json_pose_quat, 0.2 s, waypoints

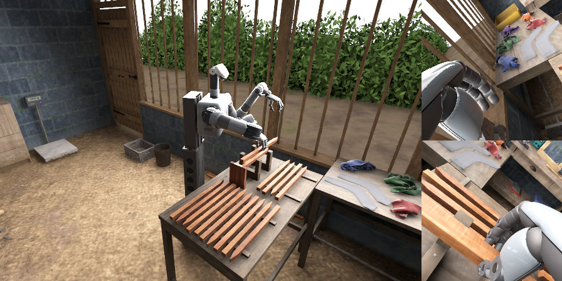R 403 -9 1002, 1 0 -100, 91 -42 1, 19, tips 17 28 124, 25 64 125, 6 64 124, -14 63 121. L 478 378 1169, 19 -4 -98, -96 18 -20, 32, tips 17 -23 123, 26 -71 125, 6 -71 124, -15 -72 121. Base. Camera 460 -1590 1815, -24 87 -44, 96 27 0
{"right": {"position": [0.403, -0.009, 1.002], "rotation": [0.002, 0.842, 0.539, 0.004], "gripper": 0.019, "thumb": [0.017, 0.028, 0.124], "index": [0.025, 0.064, 0.125], "middle": [0.006, 0.064, 0.124], "ring": [-0.014, 0.063, 0.121]}, "left": {"position": [0.478, 0.378, 1.169], "rotation": [0.062, -0.637, 0.764, -0.076], "gripper": 0.032, "thumb": [0.017, -0.023, 0.123], "index": [0.026, -0.071, 0.125], "middle": [0.006, -0.071, 0.124], "ring": [-0.015, -0.072, 0.121]}, "base": [0.000, 0.000, 0.000]}

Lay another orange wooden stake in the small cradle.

{"right": {"position": [0.388, -0.003, 0.954], "rotation": [0.000, 0.843, 0.539, 0.002], "gripper": 0.004, "thumb": [0.020, 0.059, 0.112], "index": [0.024, 0.047, 0.119], "middle": [0.006, 0.055, 0.121], "ring": [-0.014, 0.058, 0.119]}, "left": {"position": [0.479, 0.377, 1.169], "thumb": [0.017, -0.022, 0.123], "index": [0.025, -0.071, 0.125]}}
